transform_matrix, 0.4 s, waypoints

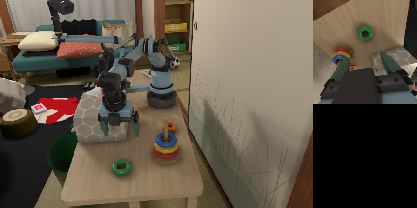R 441 -235 811, -24 8 -97, -32 -95 0, 94. Camera 1140 -246 1308, -85 16 -50, 20 98 -3
matrix: 0.919 -0.316 -0.235 0.441 -0.307 -0.949 0.077 -0.235 -0.248 0.001 -0.969 0.811; gripper: 0.094

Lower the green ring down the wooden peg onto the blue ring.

matrix: 0.908 -0.339 -0.245 0.451 -0.327 -0.941 0.089 -0.253 -0.261 -0.001 -0.965 0.706
